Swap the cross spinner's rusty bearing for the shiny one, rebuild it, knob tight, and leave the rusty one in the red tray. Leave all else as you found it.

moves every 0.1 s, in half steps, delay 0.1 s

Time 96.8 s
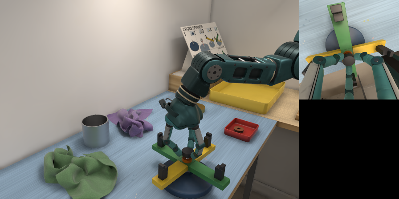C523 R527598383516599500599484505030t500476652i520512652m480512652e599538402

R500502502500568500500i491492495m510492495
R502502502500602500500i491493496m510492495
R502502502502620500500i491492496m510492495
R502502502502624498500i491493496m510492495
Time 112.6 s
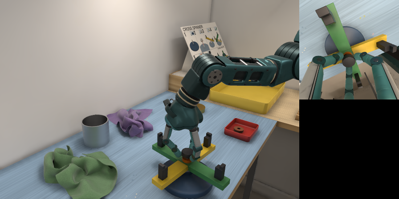C523 R527599384516599497597484481032t500474653i520512653m479512653e599538401

R502500502500622500500m512493494
R502498500500624500500
R502498500500624500500t500511496m512493494
R502498500500624500500
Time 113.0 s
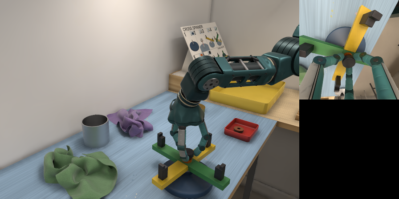C523 R527599384509599487558484420030t500477652i519511652m479512652e594533398

R502498500500622500500
R500498500500622498500
R500498500500622498500
R502498500500624500500
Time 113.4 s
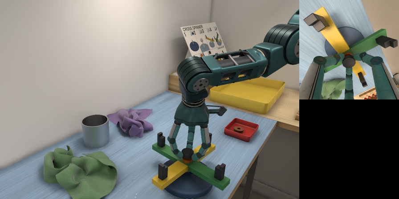C523 R528600383494599485464484408029t500477652i519511652m479512652e586524395

R502498500500624500500
R500498502498624500500
R500498502498622500500
R500498502500622502500
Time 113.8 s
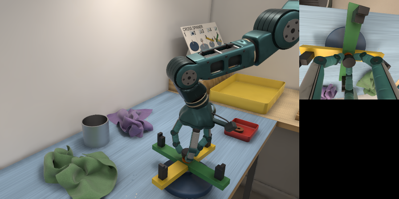C523 R527600383485599496406484470029t500477652i519511652m479512652e579516397

R500498502500624502500
R500498502498624502500
R500498502498624502500
R500498502498626502500
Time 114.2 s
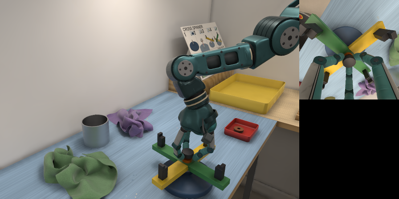C523 R527599383486599508412484544030t500477652i519511652m479512652e583522401

R502498502500624502500
R502498502500624502500
R502498502500624502500
R501498504500626502500
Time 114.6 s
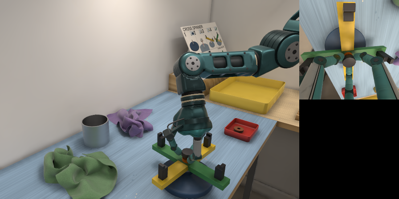C523 R527600383499599517489483598030t500477652i520511652m479512652e590531404

R501498504500626502500
R502498502500624502500
R502498502501616504500
R502498500501574504500
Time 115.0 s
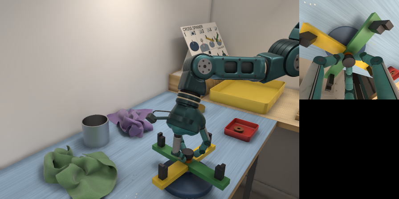C523 R527600383513599511570483570030t500477652i519511652m479512652e597537404

R502498500500530502500
hold
hold
R502496498502492502500t500508497i492495496m509494496
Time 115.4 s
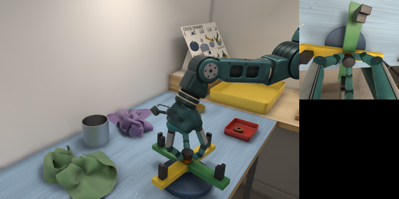C523 R527600384515599506589484542030t500477652i519511652m479512652e598538403

R502494498502484502500t500503499i497498499m503498499
R502496498500482502500t500499500i501500500m499500500
R502496498500476500500t500499500i501501500m499501500
R504496499500440500500t500499500i501501500m498501500
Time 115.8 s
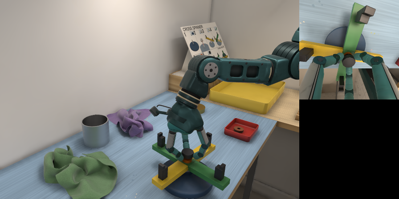C523 R527599384514599508586484548031t500475653i520511652m479512652e598538403

R502498498500400500500t500499500i502501500m498501500
R502500498500380500500t500498499i503502499m497502499
R502500498498376500500t500498499m499501500
R500498500498376500500i501501500
